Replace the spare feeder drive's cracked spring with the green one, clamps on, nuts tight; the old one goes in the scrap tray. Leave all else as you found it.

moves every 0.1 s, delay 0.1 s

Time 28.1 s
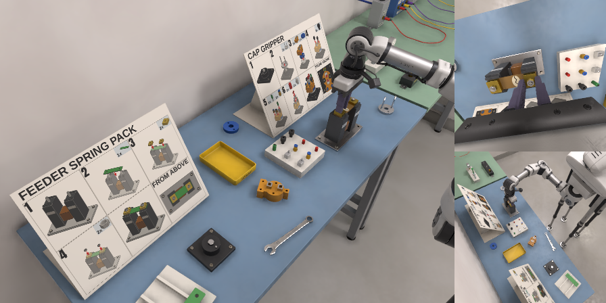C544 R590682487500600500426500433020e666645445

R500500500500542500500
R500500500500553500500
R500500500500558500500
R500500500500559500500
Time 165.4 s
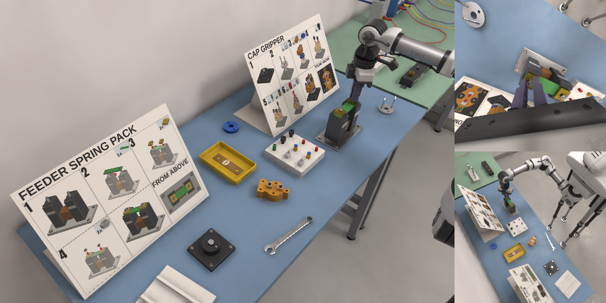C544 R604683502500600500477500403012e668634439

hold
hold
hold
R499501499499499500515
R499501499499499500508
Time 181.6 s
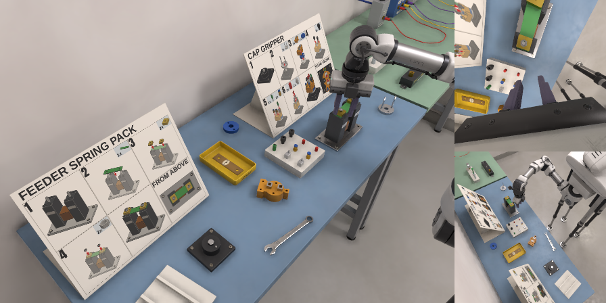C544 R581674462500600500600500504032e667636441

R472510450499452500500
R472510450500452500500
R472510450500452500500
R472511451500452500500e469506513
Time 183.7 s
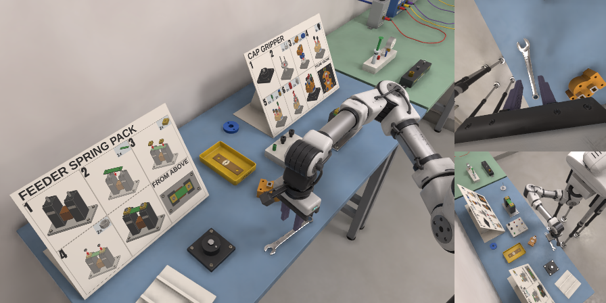C544 R539699391500600500437500578032e605649452

hold
R499509500
R498518499500501500500
R498528498500502500500
R498531498
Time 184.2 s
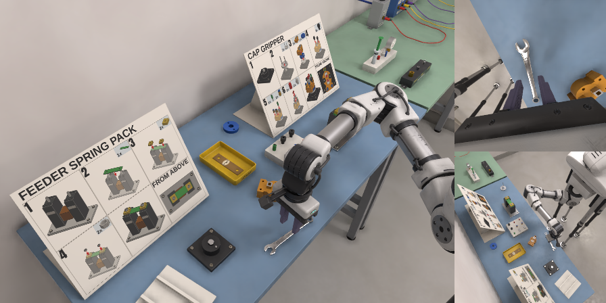C544 R538706390500600500438501579032e604651453

R499527499
R499519500
R500510500
hold
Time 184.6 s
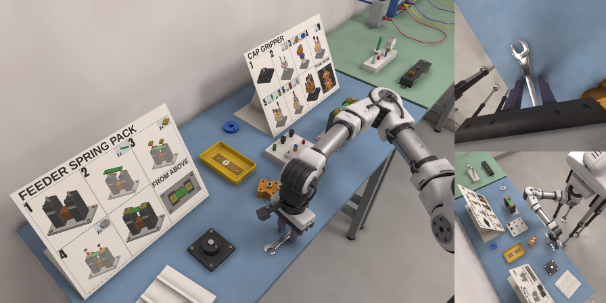C544 R538714390500600500439500579032e603655453

hold
R500501500500501500468
hold
hold
hold
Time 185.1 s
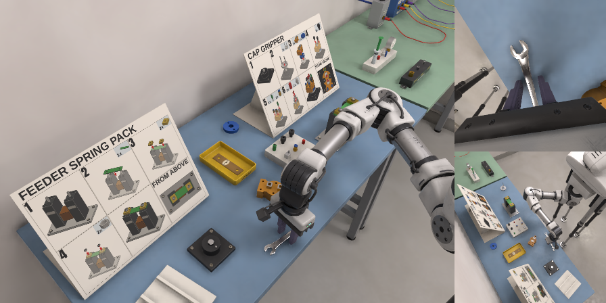C544 R538714390500600500439500579032e603655453

hold
hold
hold
hold
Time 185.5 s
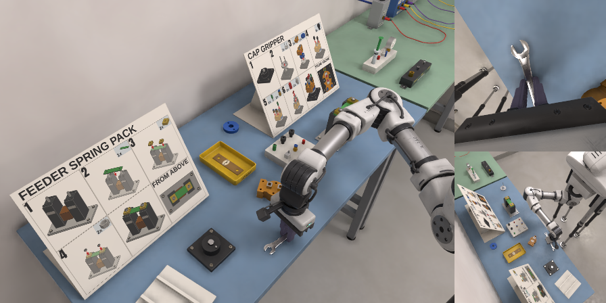C544 R538714390500600500439500579013e603655453

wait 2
R500493500
R500483500
R502471502
R505464506500502500500
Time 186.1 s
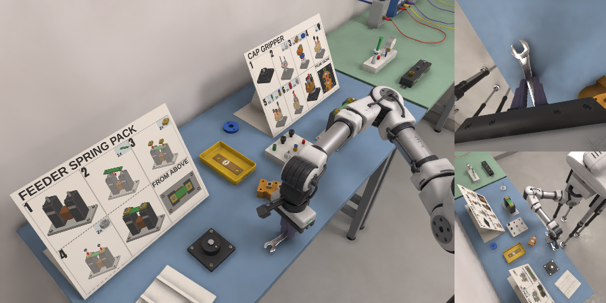C544 R538708390500600500439500579013e604652453

R512458516500505500500
R519457526500508500500
R526462535500511500500e545491505
R530469540500514499500
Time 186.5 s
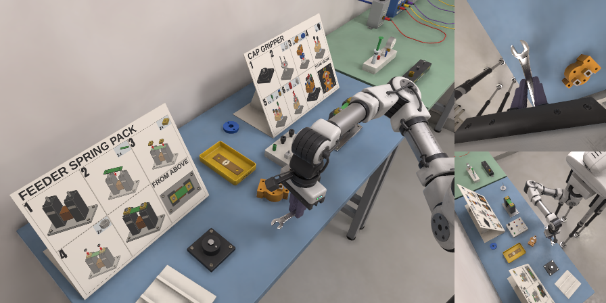C544 R547690402499600500450500586013e617646454

R532476543500515499500
R534479545501515499500e559488496
R535483546501515500500e562485490
R535485546500515500500e557489487
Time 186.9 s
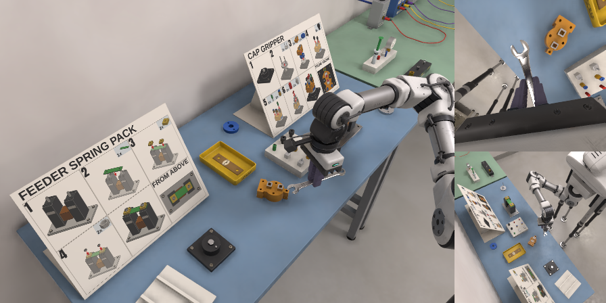C544 R559683417500600500467500594013e640642453

R535488546500514500500
R535490547500514499500e549495484
R535492547500515499500e547489479
R535492548500515499500e543491479
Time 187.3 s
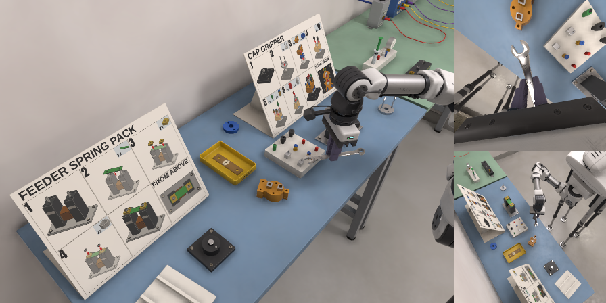C544 R574678436500600499486501599013e661640446

R535493548501515500500e535501483
R535493548501515500500
R536494547501515500500e526502485
R536495547500514499500e523489481
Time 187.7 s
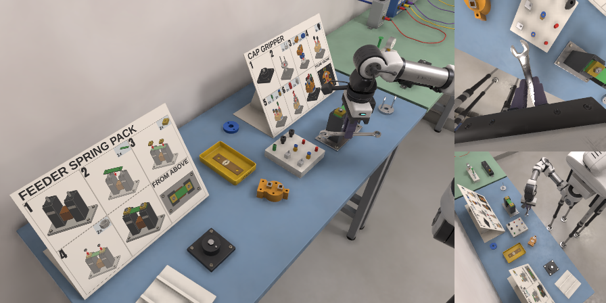C544 R590675457500600500510500600013e674641439

R536496548500514500500e519487481
R535497548501514500500
R534501547501511500500
R532505543501508500500
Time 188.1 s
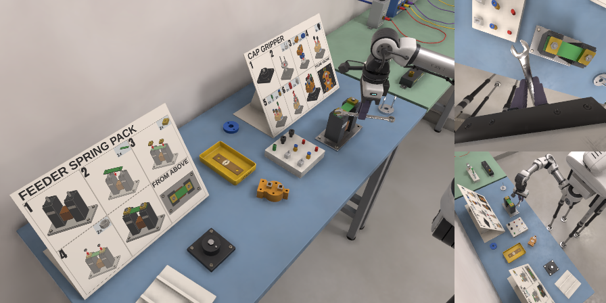C544 R605675476500600500527500596013e680639434

R523510531500505500500
R513513518
R504510507
R501504502
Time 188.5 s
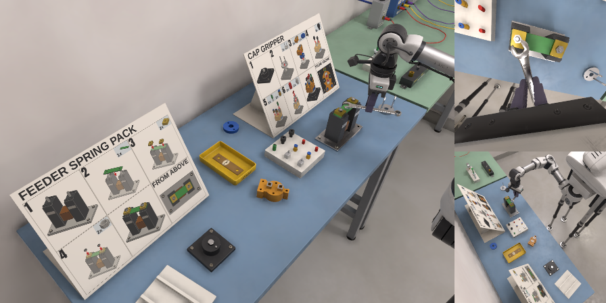C544 R610679483500600499530501595013e682642434

hold
hold
R501504501500498500500
R502508502500496500500
R502510502500496500500
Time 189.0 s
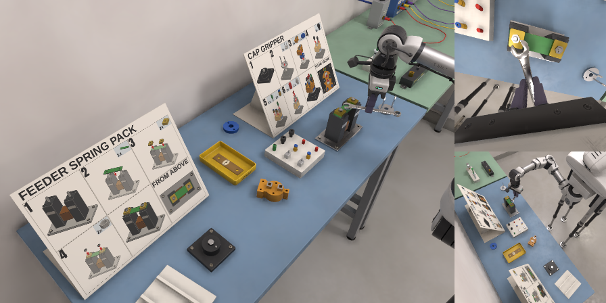C544 R610680483500600500528500596013e683643434

R500508501
R497505500
R495502499
R495500499
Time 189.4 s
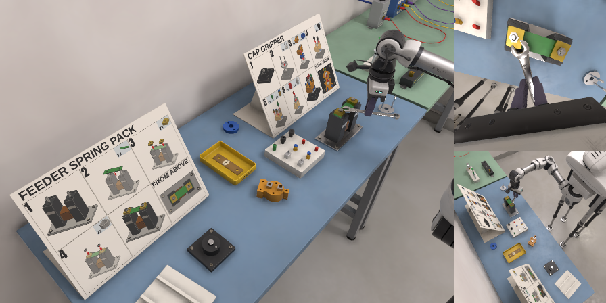C544 R610683484500600500526500597013e683644434

hold
R497499500
R497499501
R497500500
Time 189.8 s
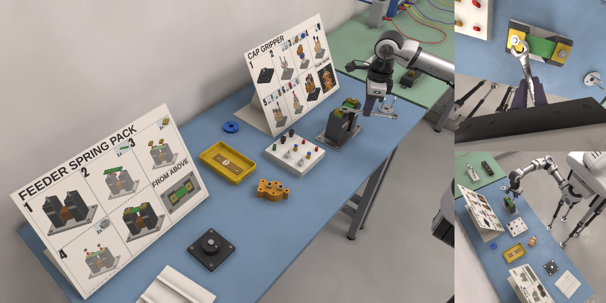C544 R609683484500600500526500597013e682644435

R496500499
R494500499
R493499499
R495500500
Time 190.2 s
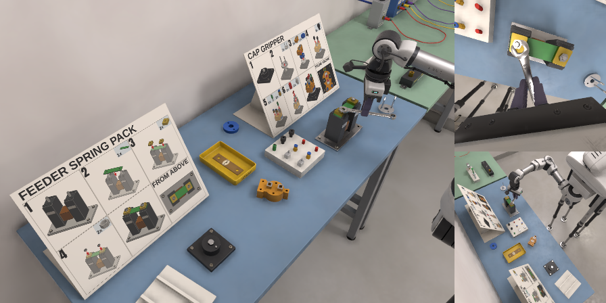C544 R607683484500600500526500597013e681644436

hold
hold
hold
R498499493500511500500
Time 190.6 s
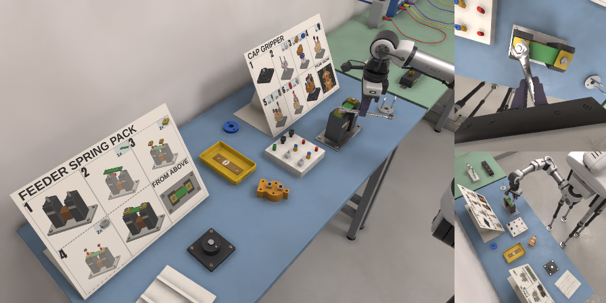C544 R606683484500600500526500596013e680644436

R495499486500523500500
R492499483500530500500
R491499483499530500500
R489500483499530500500
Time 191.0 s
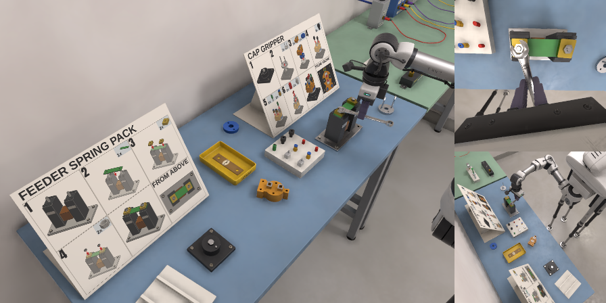C544 R604683479500600500558499582013e681640434

R487500484499530500500
R485500486499529501500
R484500487499528501500
R483500489499527501500e492493503
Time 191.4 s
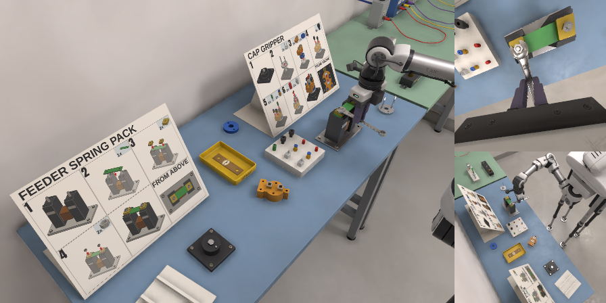C544 R600683474501600501585499553013e679635433

R482500490499527501500e492503508
R481500492499527501500e491504509
R480500493499526502500
R480500495499525502500e489497506
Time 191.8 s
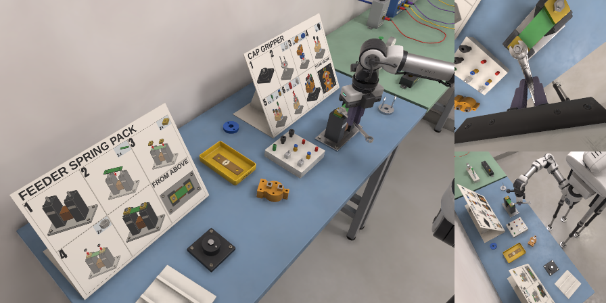C544 R594683471502600501598498520013e675634435

R480500497499524502500e489506510
R480500498500524502500e489507511
R480500500500523503500
R480500501500522503500
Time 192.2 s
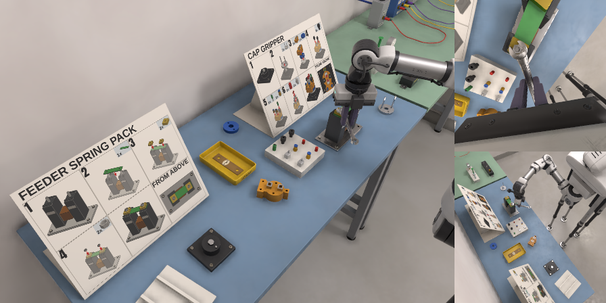C544 R590683471502600500599498490014e671634438

R480499503500520503500e489502507
R481499504500519503500e489510510
R482500505501518503500e490509509
R483500505501516503500
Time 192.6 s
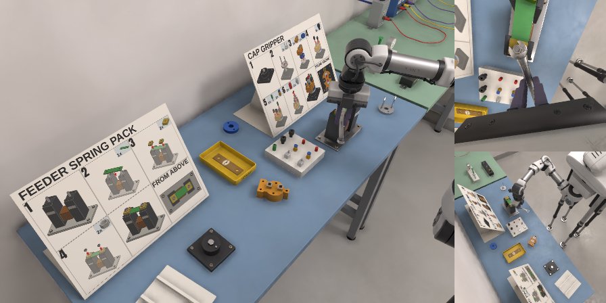C544 R586683471502600499594497466014e668636441

R485500505501513503500
R487500505
hold
hold
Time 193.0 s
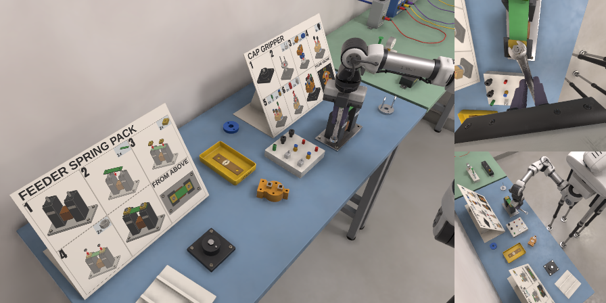C544 R584683472503600498590497457014e666635441

R493500502502498503500
R496500501502494503500
R499500500501492503500
R502500499501492503500
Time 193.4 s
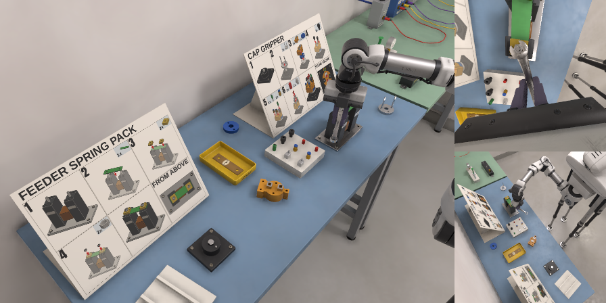C544 R584683472501600500593498463013e667636441

R502500497500494502500
R500500495
R499499491500499500500
R499500488
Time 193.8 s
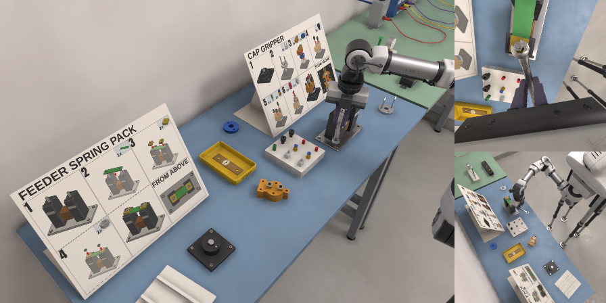C544 R585683469500600500595500467013e669636440

R499500491
hold
hold
hold
hold
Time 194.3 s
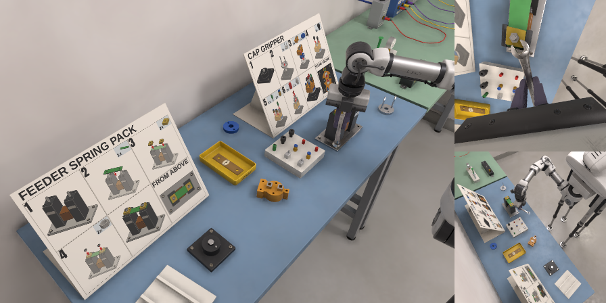C544 R584683467500600500595500468013e670636440

R501491500
R502483503500497500500
R508479511500488500500
R514480520500478500500
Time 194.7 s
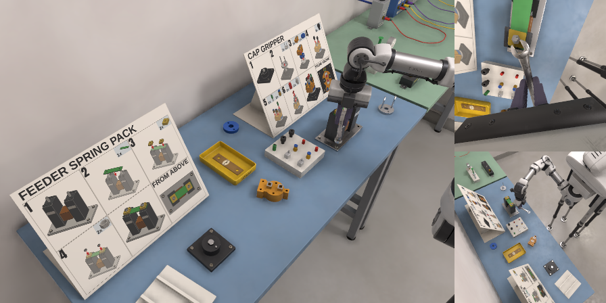C544 R586677470500600500598500478013e670635439

R521485527500464500500
R524488531500452500500
R525493533501446500500
R525495534501445500500e503507501
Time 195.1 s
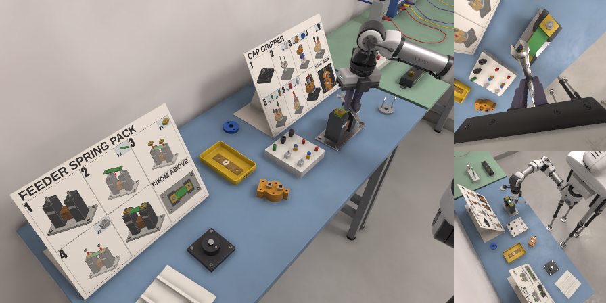C544 R596672482499600500591501542013e671641441

R525497534501444500500e502502500
R526497534501444499500e501498499
R526499535501444500500e500499500
R526500535501445500500e499501501
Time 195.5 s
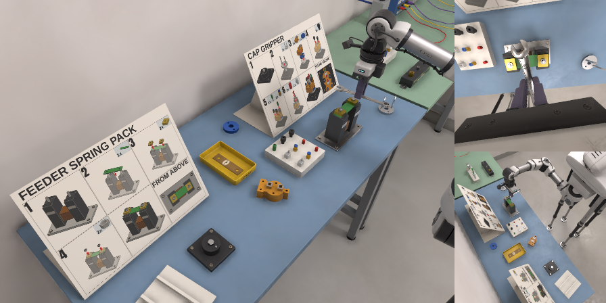C544 R607672496500600499536501593013e672641441

R525501534501445500500e497497501
R524503533501445500500e496499502
R524507532501450500500e496504504
R522511530500458500500e496505503
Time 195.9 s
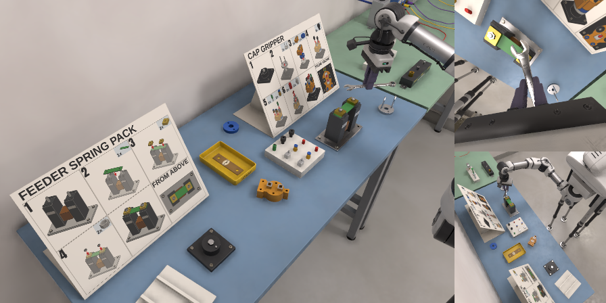C544 R617674509499600500465500594013e671642442

R516515521500473499500e498499500
R509516512501487499500
R503511504501496500500
hold
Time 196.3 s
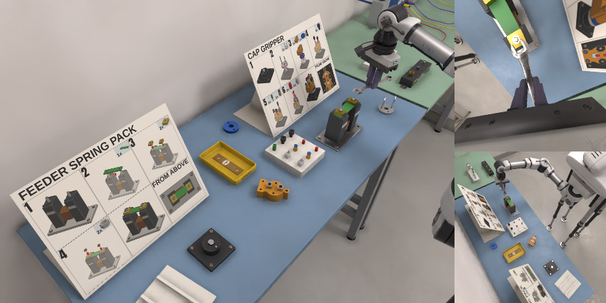C544 R620679514500600500449500586013e670643442

hold
hold
R499503503500496500500
R498508505500492500500
R498510505500493500500
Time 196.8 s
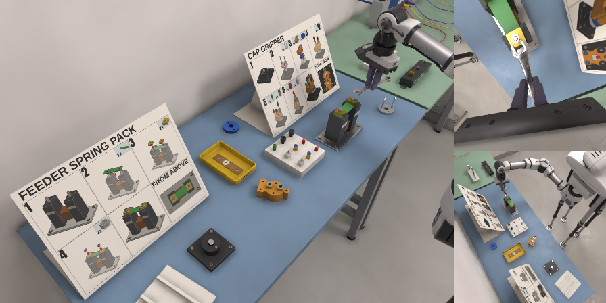C544 R620681515500600500443500582013e670644443

R498509502
R498505498500499500500
R497502496
R498500496
